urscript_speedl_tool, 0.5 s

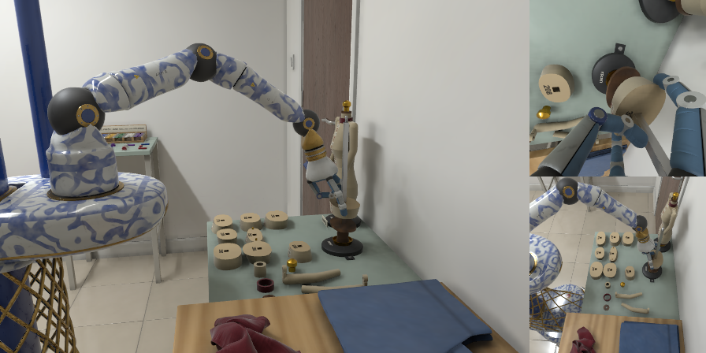R 187 407 1171, 30 95 -4, 94 -30 -18, 92, tips 0 27 98, 57 31 148, -61 33 147. Base. Camera 533, 0 26 97, 100 2 0

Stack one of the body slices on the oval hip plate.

speedl(in_tool([-0.001, -0.016, 0.051, 0.00, 0.00, 0.00]), a=5)
rq_move(117)
set_thumb([0.000, 0.000, 0.000])
set_index([0.000, 0.000, 0.000])
set_middle([0.000, 0.000, 0.000])
set_base([0.000, 0.000, 0.000])
